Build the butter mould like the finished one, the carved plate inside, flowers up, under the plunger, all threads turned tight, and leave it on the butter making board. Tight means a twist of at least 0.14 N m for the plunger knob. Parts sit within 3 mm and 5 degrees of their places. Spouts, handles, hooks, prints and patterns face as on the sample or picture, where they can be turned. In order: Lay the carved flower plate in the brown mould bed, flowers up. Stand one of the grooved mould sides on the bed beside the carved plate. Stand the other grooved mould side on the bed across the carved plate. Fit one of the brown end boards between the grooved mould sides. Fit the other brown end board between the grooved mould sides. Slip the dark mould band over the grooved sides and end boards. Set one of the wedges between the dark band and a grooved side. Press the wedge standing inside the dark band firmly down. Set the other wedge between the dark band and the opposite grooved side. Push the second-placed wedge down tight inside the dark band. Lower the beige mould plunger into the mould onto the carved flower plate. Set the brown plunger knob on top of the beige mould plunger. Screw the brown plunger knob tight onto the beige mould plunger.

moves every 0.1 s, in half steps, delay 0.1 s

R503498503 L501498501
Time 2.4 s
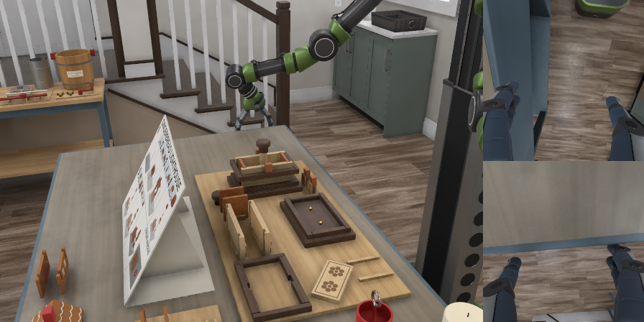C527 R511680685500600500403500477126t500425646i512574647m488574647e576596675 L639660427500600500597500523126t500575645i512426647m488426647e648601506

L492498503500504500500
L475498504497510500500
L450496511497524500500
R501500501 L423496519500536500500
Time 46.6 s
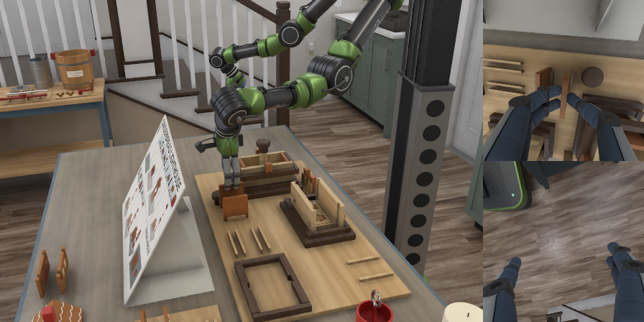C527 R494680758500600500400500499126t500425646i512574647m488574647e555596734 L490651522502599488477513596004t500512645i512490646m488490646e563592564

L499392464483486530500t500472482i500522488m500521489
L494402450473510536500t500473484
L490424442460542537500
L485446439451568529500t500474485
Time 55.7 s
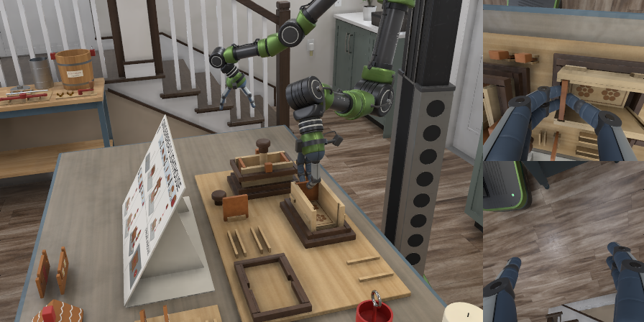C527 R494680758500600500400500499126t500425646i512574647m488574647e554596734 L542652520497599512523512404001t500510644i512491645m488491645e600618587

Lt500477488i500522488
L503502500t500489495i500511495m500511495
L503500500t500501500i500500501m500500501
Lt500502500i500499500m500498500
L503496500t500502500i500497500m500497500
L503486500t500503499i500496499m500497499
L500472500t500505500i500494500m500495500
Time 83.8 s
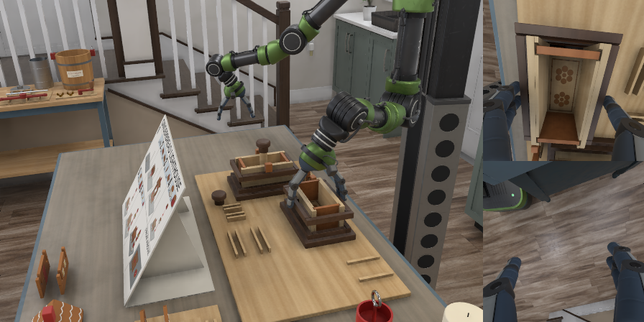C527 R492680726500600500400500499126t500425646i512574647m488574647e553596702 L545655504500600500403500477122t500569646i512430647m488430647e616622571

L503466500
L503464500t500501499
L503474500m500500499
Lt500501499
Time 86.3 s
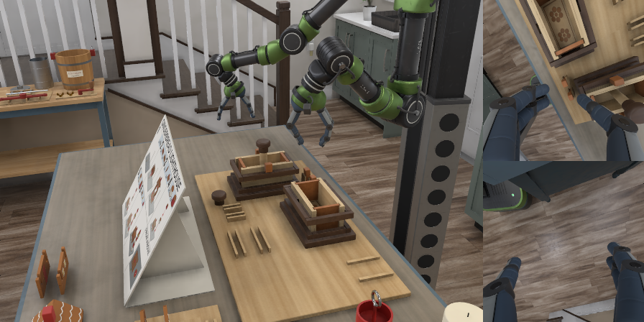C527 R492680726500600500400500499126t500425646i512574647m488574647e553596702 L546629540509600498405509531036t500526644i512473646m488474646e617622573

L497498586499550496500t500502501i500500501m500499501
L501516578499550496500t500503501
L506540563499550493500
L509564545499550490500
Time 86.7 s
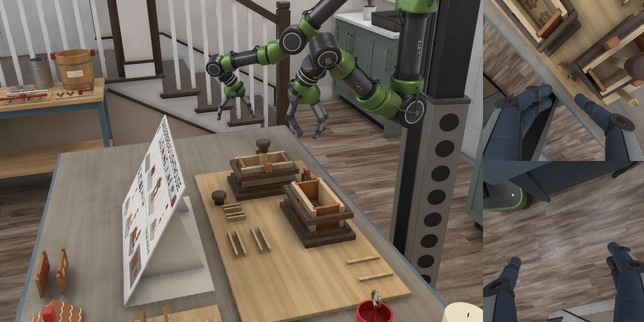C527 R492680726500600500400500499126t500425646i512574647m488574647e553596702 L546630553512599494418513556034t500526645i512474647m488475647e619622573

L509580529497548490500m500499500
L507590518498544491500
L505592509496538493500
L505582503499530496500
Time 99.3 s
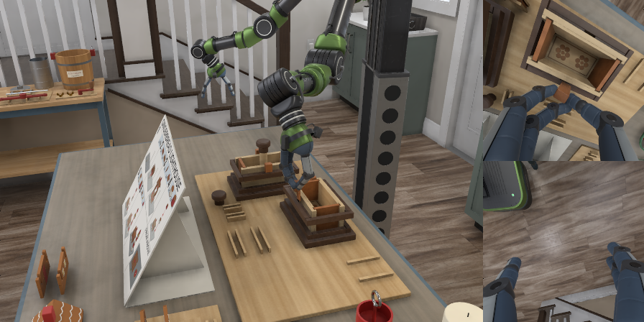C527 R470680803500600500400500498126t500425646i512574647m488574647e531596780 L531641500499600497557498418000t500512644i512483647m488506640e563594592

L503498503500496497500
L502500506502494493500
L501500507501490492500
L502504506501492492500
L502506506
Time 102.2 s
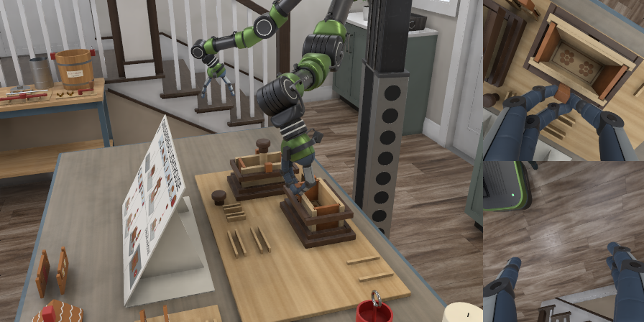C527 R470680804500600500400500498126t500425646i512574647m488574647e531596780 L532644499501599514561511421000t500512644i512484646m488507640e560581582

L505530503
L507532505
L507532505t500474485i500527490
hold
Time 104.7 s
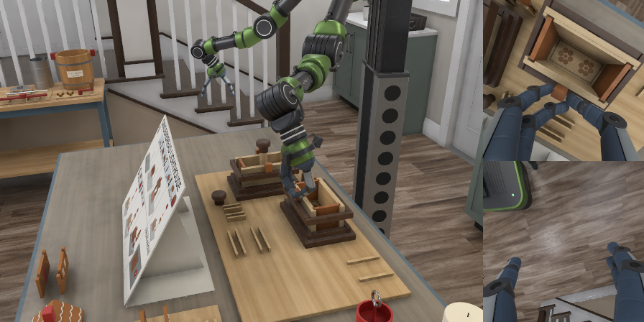C527 R470680803500600500400500498126t500425646i512574647m488574647e531596780 L532646498501599514561511421010t500514642i512475648m488499641e560581582

L506480492496530508500t500505502i500504500m500488503
L508492491495542510500t500503501i500504499
L509496489495546512500
L508496491495540510500t500501500
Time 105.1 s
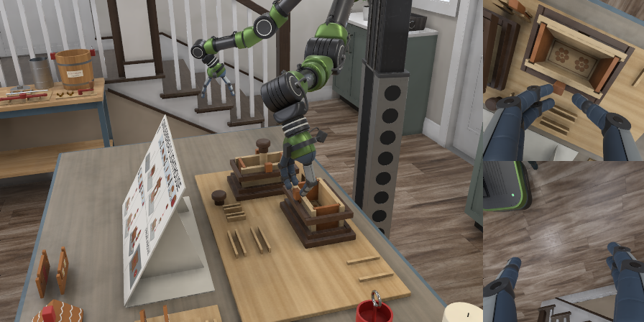C527 R470680803500600500400500498126t500425646i512574647m488574647e531596780 L532642497500599513550511414026t500522645i512477647m488479646e562585583

L506496492495532510500
L505496496497520505500
L504498499
hold
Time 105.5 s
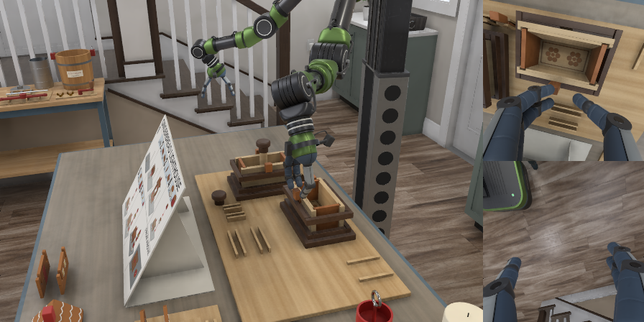C527 R470680803500600500400500498126t500425646i512574647m488574647e531596780 L533642496497599511532511406027t500523645i512478646m488479647e565588585

hold
hold
L504504505
L507512505
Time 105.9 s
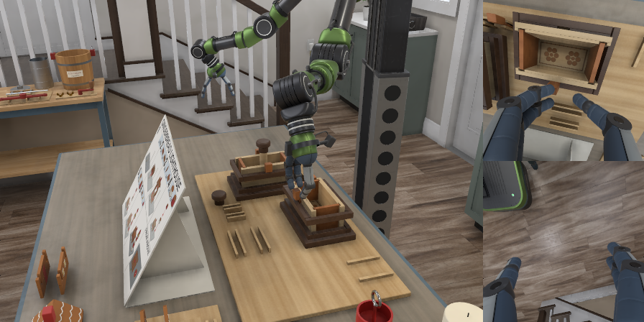C527 R470680803500600500400500498126t500425646i512574647m488574647e531596780 L533642495497599511530511405027t500523645i512478646m488479647e565588585

L507518505
L508520504501500502500
L510526505i500500501
L511532504
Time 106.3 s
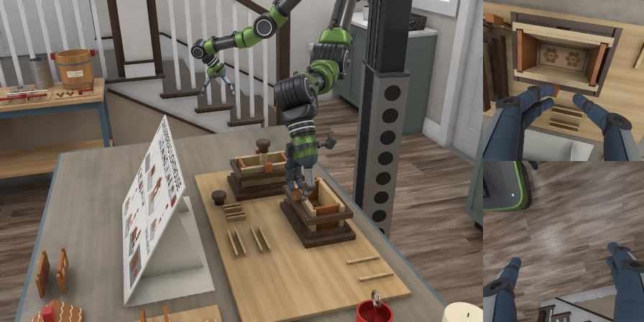C527 R470680804500600500400500498126t500425646i512574647m488574647e531596780 L534643496496599511530511405027t500523645i512479645m488479647e566589585

L510538505
L508544504i500498503
L505546503i500497504
L505548503i500494506
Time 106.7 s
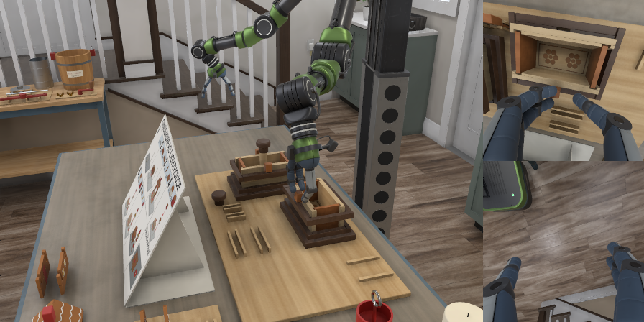C527 R470681804500600500400500498126t500425646i512574647m488574647e530596780 L534645496496599511530512405025t500523645i512482643m488479647e566588585

L505548503i500493506m500499500
L505546503i500492507
Li500491507
Li500490508
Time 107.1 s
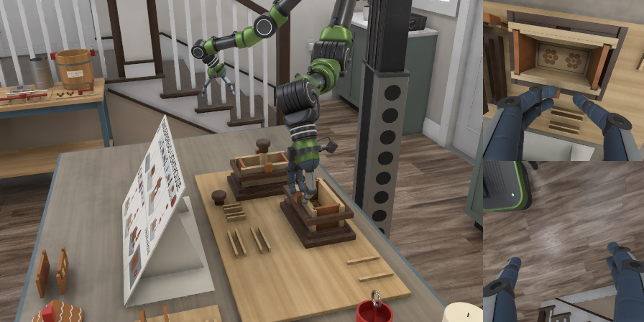C527 R470681805500600500400500498126t500425646i512574647m488574647e530596780 L534646496496599511530512405025t500523645i512482643m488478647e566588584

L507536505i500489508
L508526506i500488509
L508520506i500487509
L508516506i500486508
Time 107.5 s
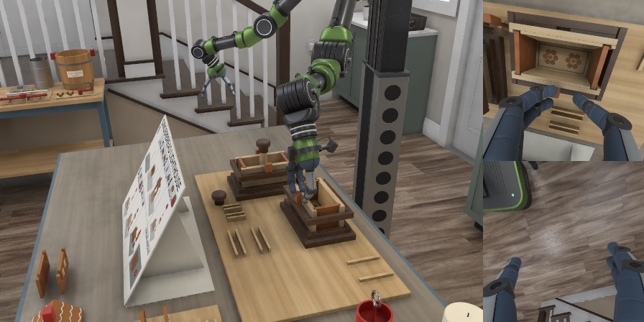C527 R470681804500600500400500498126t500425646i512574647m488574647e530596780 L535645496496599511530512405026t500523645i512482645m488478647e566588584

L506514508i500485506
L505514506
L504512507i500484504
L504510507
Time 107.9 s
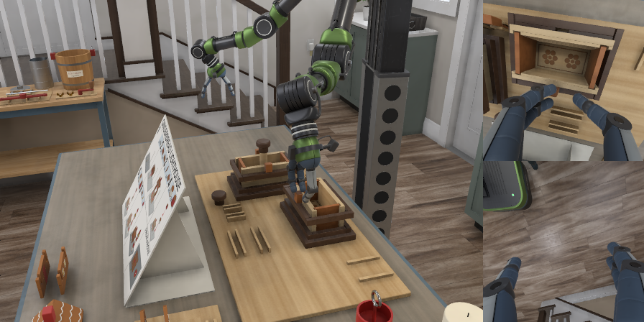C527 R470680804500600500400500498126t500425646i512574647m488574647e530596780 L535645495496599511530512405026t500523645i512481648m488478647e566589585

L504510507i500484503
L502508506
L501506504
L501504504i500489501
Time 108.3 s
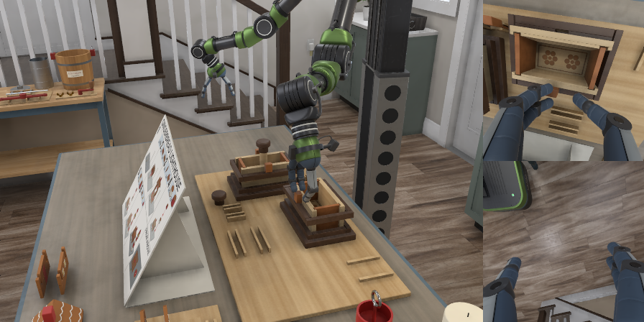C527 R470680804500600500400500498126t500425646i512574647m488574647e531596780 L535645496496599511530512405029t500523645i512475649m488478647e566589585

L501496504i500492501
L501488504i500495500
L501474504i500505498
L503466503i500510497
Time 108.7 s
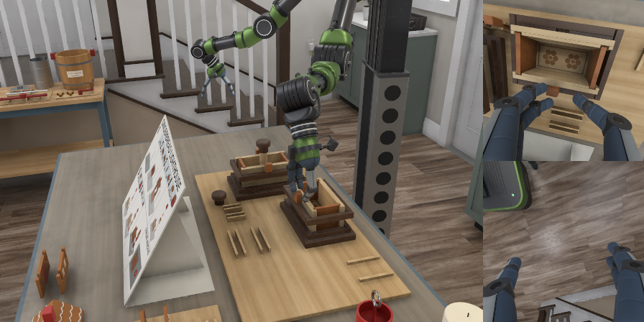C527 R470680803500600500400500498126t500425646i512574647m488574647e531596780 L535644496496599511530512405033t500523645i512467650m488478647e566589586

L504472505i500509497
hold
Li500503499
hold
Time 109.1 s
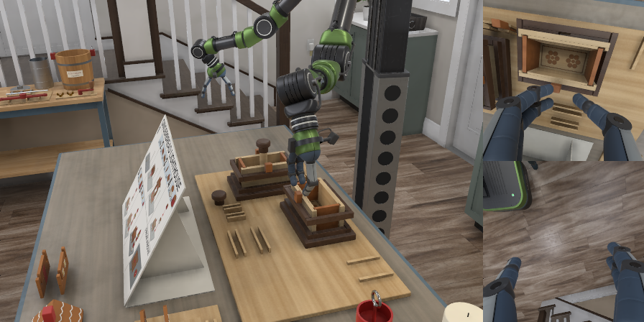C527 R470680804500600500400500498126t500425646i512574647m488574647e531596780 L535640496496599511530512405028t500523645i512477647m488478647e566589586

L501498502
hold
L501496502t500502500i500499500m500499500
L503488503500490500500
L504478505500478500500m500499500
L505468512500456500500i500499500
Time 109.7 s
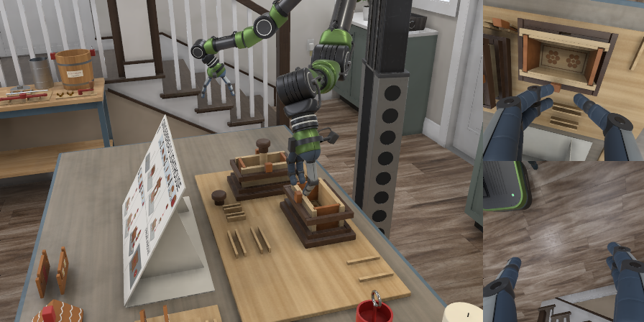C527 R470680803500600500400500498126t500425646i512574647m488574647e531596780 L535640496496599511532512406030t500524645i512477646m488477647e566589586

L508464519500436500500
L508468528501418502500
L510474533500406503500
L510484531497400505500
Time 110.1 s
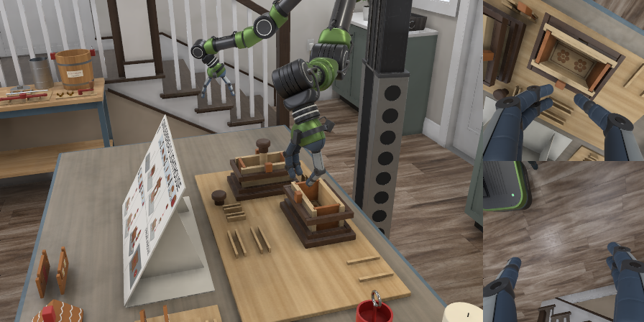C527 R470680803500600500400500498126t500425646i512574647m488574647e531596780 L535635499492599509562513423031t500525645i512476647m488477647e565589585

L509492523494398508500
L506500513489398512500
L503504503486400514500
L500508497483400520500
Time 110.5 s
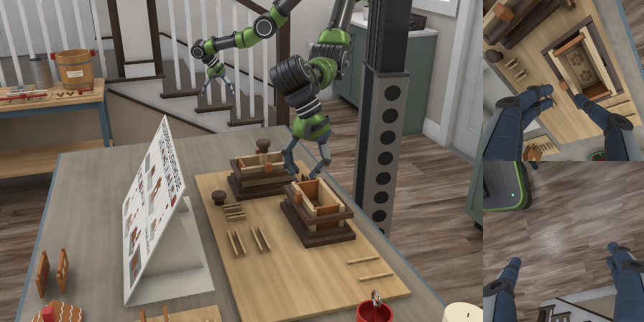C527 R470680803500600500400500498126t500425646i512574647m488574647e531596780 L536634502484599498593515467031t500525645i512476647m488477647e565589586

L498508491482402525500
L493506482479404531500
L489504475478406537500
L487502472478406539500
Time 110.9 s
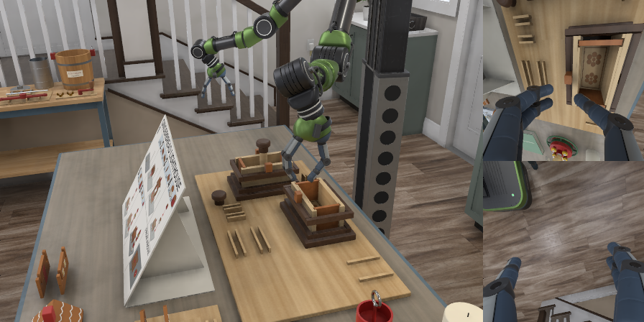C527 R470680803500600500400500498126t500425646i512574647m488574647e531596780 L535635499477595477595527516031t500525645i512476647m488477647e566591587

L486502478482406544500
L487502485486406546500
L489500493492408546500
L493500504499408545500
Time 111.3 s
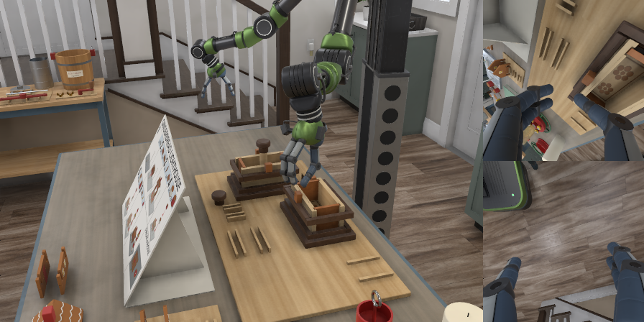C527 R470680803500600500400500498126t500425646i512574647m488574647e531596780 L532636495473585455567550555031t500525645i512476647m488477647e568593589

L496502514506406545500
L501504526513406544500
L504506536519406541500
L509508548524406537500
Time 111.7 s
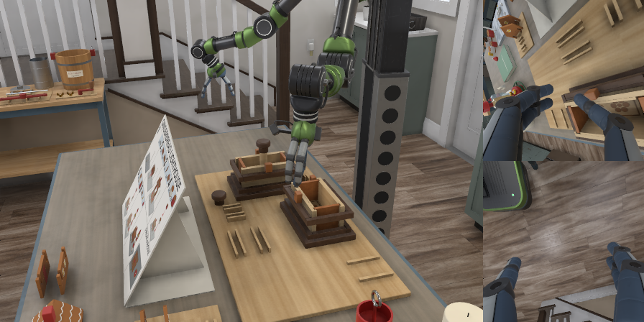C527 R470680803500600500400500498126t500425646i512574647m488574647e531596780 L531636496479581445518559579031t500525645i512476647m488477647e571597592

L513512559531406534500
L519514573535406528500
L524518582539406522500
L529518590540406516500
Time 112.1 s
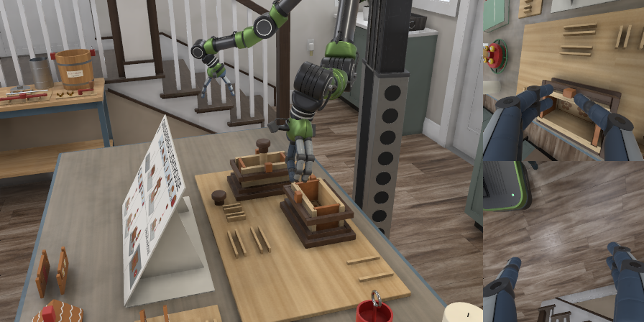C527 R470680803500600500400500498126t500425646i512574647m488574647e531596780 L533639505492586450466544583031t500525645i512476647m488477647e574601596

L533520592539406512500
L534520589535404510500
L532518581529400507500
L528518573524398503500
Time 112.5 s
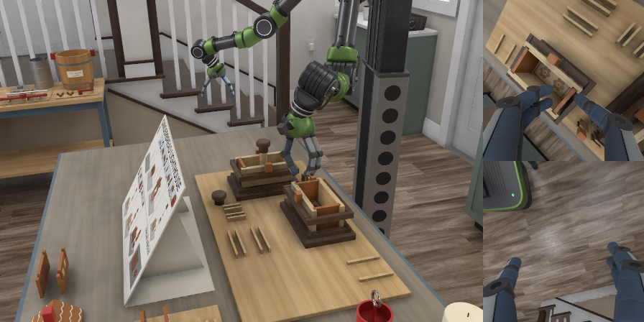C527 R470680803500600500400500498126t500425646i512574647m488574647e531596780 L538642520507595469425526561031t500525645i512476647m488477647e577607603

L527518569520398502500
L526518567517398499500
L527520566516398497500
L526522565513396497500
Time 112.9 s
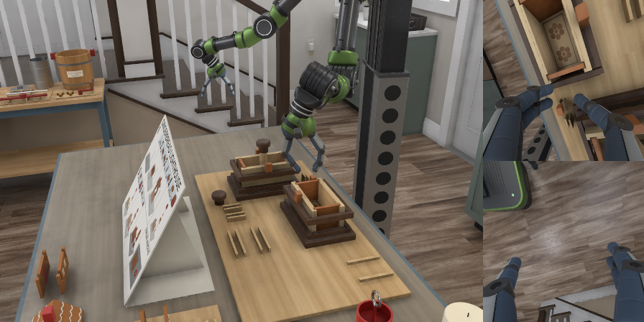C527 R470680804500600500400500498126t500425646i512574647m488574647e531596780 L542645531519597487403521514031t500525645i512476647m488477647e579612611

L523524562512398495500
L519524557507402496500
L517526548506410498500
L513528537503430497500
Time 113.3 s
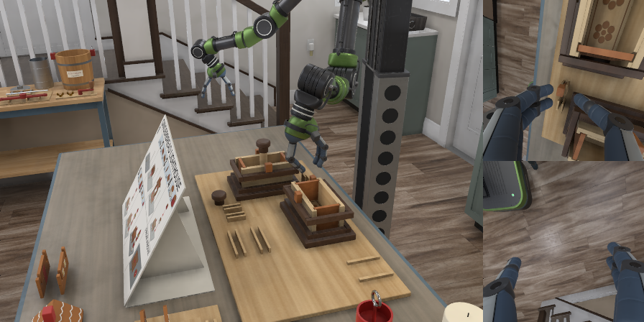C527 R470680804500600500400500498126t500425646i512574647m488574647e531596780 L546649541524597505411524462031t500525645i512476647m488477647e581615619

L509526523502450499500
L505518512500472500500
L504510507500486500500
L503504503
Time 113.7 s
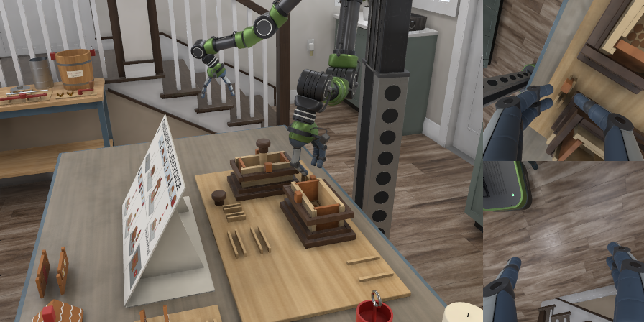C527 R470680804500600500400500498126t500425646i512574647m488574647e531596780 L547653544522597513424525440031t500525645i512476647m488477647e583617624

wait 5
L503500500
hold
hold
hold
L501510502
L501522502
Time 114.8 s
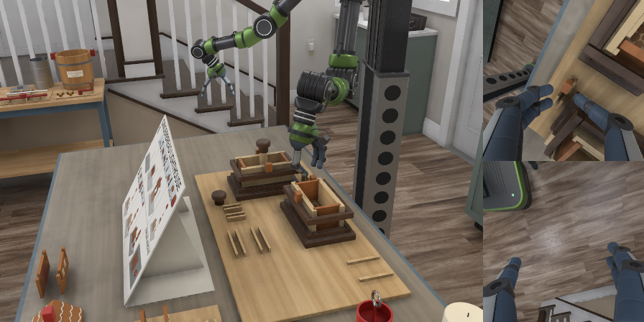C527 R470680804500600500400500498126t500425646i512574647m488574647e531596780 L547654544522597513425525439031t500525645i512476647m488477647e583617624

L500532500
L500534500501498502500
L500524500
hold
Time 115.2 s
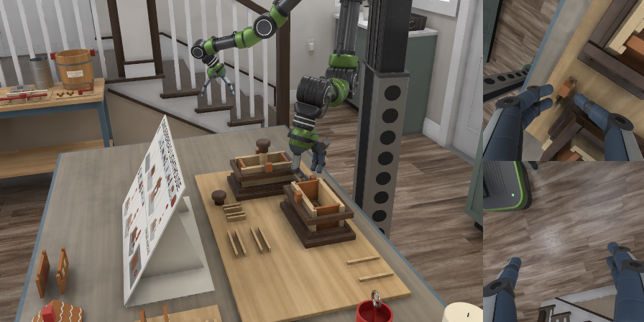C527 R470680804500600500400500498126t500425646i512574647m488574647e531596780 L547658544522597513425525439031t500525645i512476647m488477647e583617625

L503504500
hold
hold
hold
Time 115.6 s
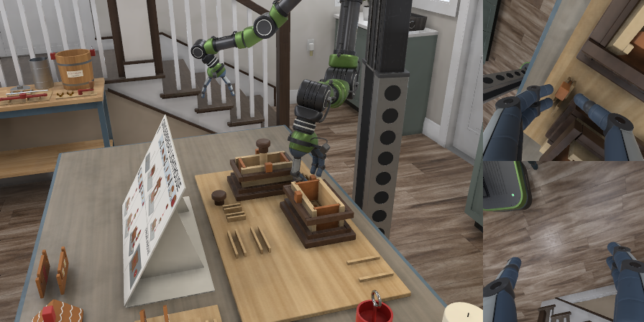C527 R470680804500600500400500498126t500425646i512574647m488574647e531596780 L547660544521597514426525438031t500525645i512476647m488477647e583617625

L501500502t500495500i500505500m500505500
hold
L501502502t500495500i500505500m500505500
Lt500495500i500505500m500505500
L503502500t500495500i500505500m500505500
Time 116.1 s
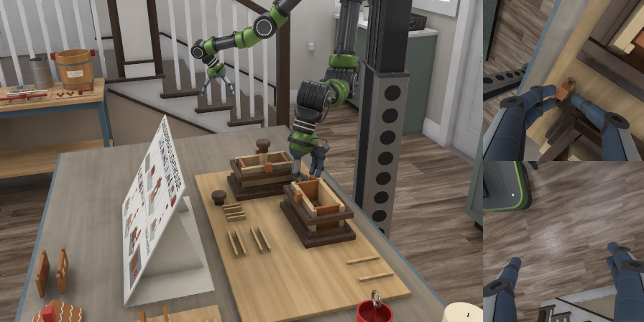C527 R470680804500600500400500498126t500425646i512574647m488574647e531596780 L547660544521597514426525438021t500519645i512481647m488482647e583617625

L503502500t500495500i500505500m500505500
L503504500t500495500i500501500m500505500
L501500502t500495500i500499500m500505500
L501488502t500495500m500505500
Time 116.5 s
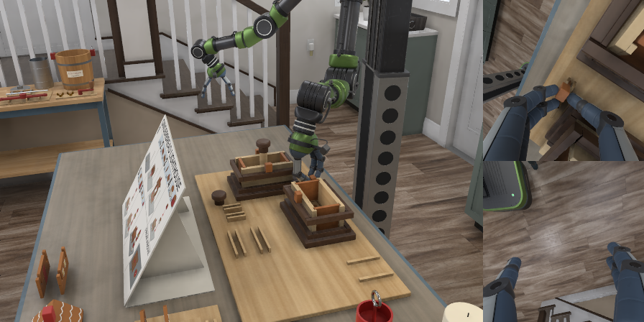C527 R470680804500600500400500498126t500425646i512574647m488574647e531596780 L547661544521597514426525438010t500513645i512484647m488488647e583617625

L501474502t500495500m500505500
L503460500t500501500m500505500
L503450500t500495498i500506498m500504498
L503436497497500500500t500484491i500515494m500511494
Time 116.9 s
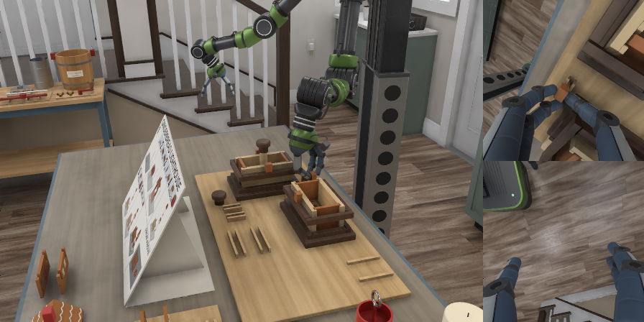C527 R470680804500600500400500498126t500425646i512574647m488574647e531596780 L547657544521597514425525438006t500511646i512482647m488493647e583617625

L504422492494500502500t500474484i500522490m500518489
L511410473490500503500t500473483i500526488m500518490
L517404449487500506500t500476486
L524416420482500507500t500478487
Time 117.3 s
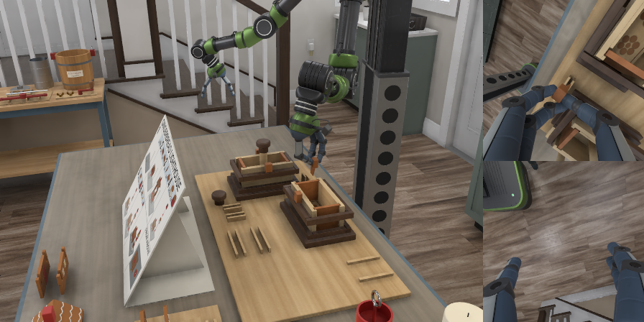C527 R470680804500600500400500498126t500425646i512574647m488574647e531596780 L547645542520597510425522437000t500505643i512482647m488501642e582616622

L531436398481502506500i500528487
L534460382480502507500
L537482380480502507500
L534502388482500507500
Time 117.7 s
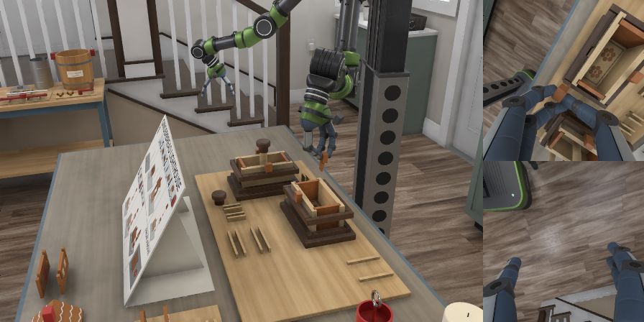C527 R470680804500600500400500498126t500425646i512574647m488574647e531596780 L552635525516599500424513436000t500505643i512482647m488501642e581613613

L528516406485500504500
L521528435490500503500
L513534463
L508526485
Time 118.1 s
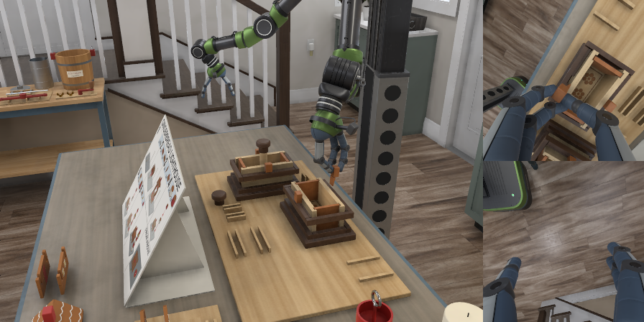C527 R470680803500600500400500498126t500425646i512574647m488574647e531596780 L556638511514599494424507436000t500505643i512482647m488501642e582609605

L505514496
hold
hold
hold
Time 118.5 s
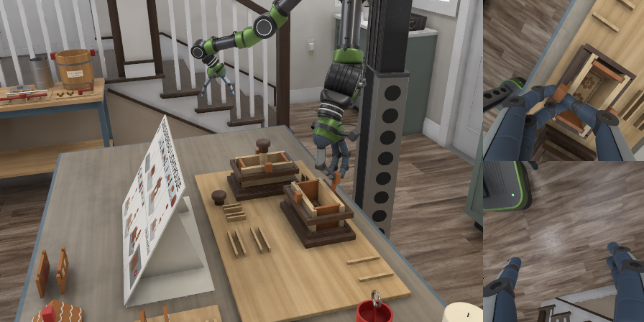C527 R470680804500600500400500498126t500425646i512574647m488574647e530596780 L556641509514599492424506436000t500505643i512482647m488501642e583609605

L501500502497498497500
L500500500496496493500
L498502501494492487500t500479488i500529486
L497502500493490482500
L497502500493490482500
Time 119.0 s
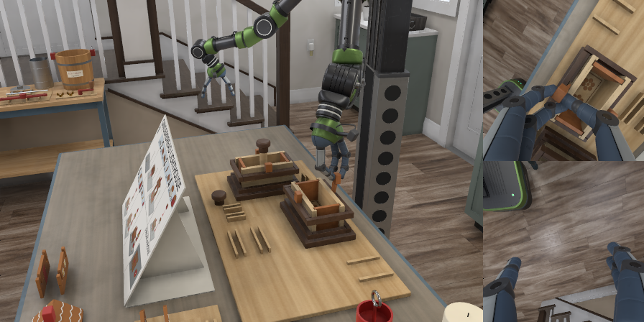C527 R470680803500600500400500498126t500425646i512574647m488574647e531596780 L556641509517598491425507434000t500505643i512482647m488501642e582609606

L498500501493492485500
L500500500495494491500
hold
hold
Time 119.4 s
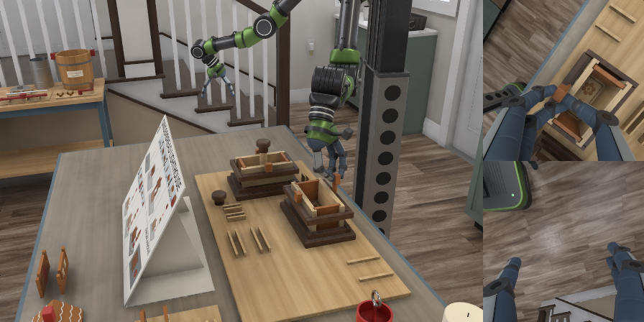C527 R470680803500600500400500498126t500425646i512574647m488574647e531596780 L555642509526596489429511430000t500505643i512483647m488501642e580609607

L503498503
hold
hold
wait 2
L500498503
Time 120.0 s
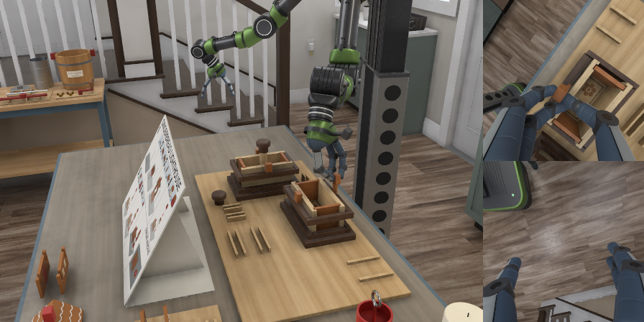C527 R470680803500600500400500498126t500425646i512574647m488574647e531596780 L555642509526596488430511430000t500505643i512483647m488501642e580609607

L497502503503498500500
L496504501
L498508501t500480489i500529485
L500508503500498500500
hold
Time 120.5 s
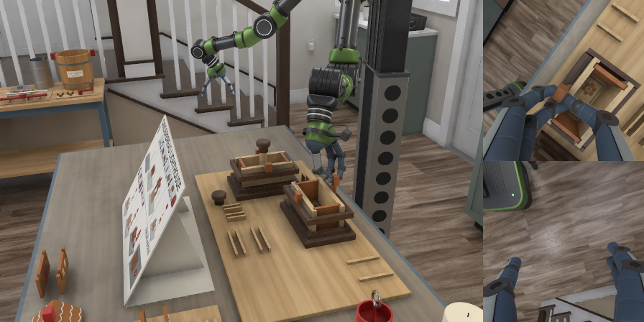C527 R470680803500600500400500498126t500425646i512574647m488574647e531596780 L555643509527596490430512429000t500506643i512483647m488501642e579609606

L501504504
L501502504
L503502503504500502500
L503502500510500502500
